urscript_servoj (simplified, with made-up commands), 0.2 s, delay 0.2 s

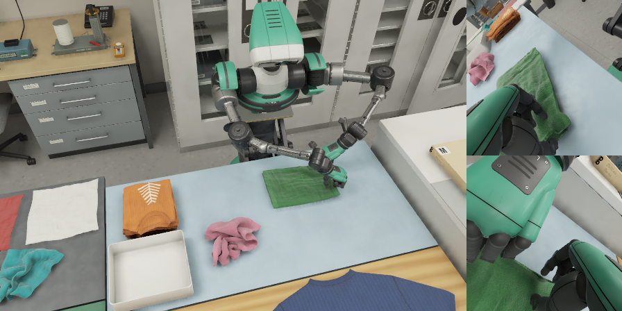R joints 88 -1 -72 58 89 -67 -38, 556 170 840, 0 0 -100, 1 100 0, 18, tips 15 24 125, 15 70 126, 6 43 74, -10 40 66, -21 39 60. L joints 118 70 -113 117 120 -54 -55, 437 173 838, 0 0 -100, -4 100 0, 18, tips 15 -24 124, 15 -70 125, 7 -43 74, -10 -40 66, -21 -39 59. Torso joints 163. Base. Camera 1510 -416 2077, -69 12 -71, 17 98 -1
right: servoj([1.5432, -0.0209, -1.2493, 1.0046, 1.5571, -1.1667, -0.6568])
right: rq_move(208)
right: set_thumb([0.015, 0.024, 0.125])
right: set_index([0.015, 0.070, 0.126])
right: set_middle([0.006, 0.043, 0.074])
right: set_ring([-0.010, 0.040, 0.066])
right: set_little([-0.021, 0.039, 0.060])
left: servoj([2.0527, 1.2288, -1.9655, 2.0356, 2.0977, -0.9468, -0.9543])
left: rq_move(207)
left: set_thumb([0.015, -0.024, 0.124])
left: set_index([0.015, -0.070, 0.125])
left: set_middle([0.007, -0.043, 0.074])
left: set_ring([-0.010, -0.040, 0.066])
left: set_little([-0.021, -0.039, 0.059])
set_torso([0.163])
set_base([0.000, 0.000, 0.0000])

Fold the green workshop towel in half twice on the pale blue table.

right: servoj([1.6234, 0.0502, -1.2887, 1.0869, 1.6080, -1.1566, -0.4980])
right: rq_move(204)
right: set_thumb([0.015, 0.023, 0.125])
right: set_index([0.014, 0.070, 0.126])
right: set_ring([-0.010, 0.040, 0.065])
right: set_little([-0.021, 0.039, 0.059])
left: servoj([2.1678, 1.2624, -1.9937, 2.0786, 2.0796, -0.9564, -0.7678])
left: rq_move(203)
left: set_thumb([0.015, -0.023, 0.124])
left: set_middle([0.007, -0.043, 0.075])
set_base([0.000, 0.000, -0.0001])
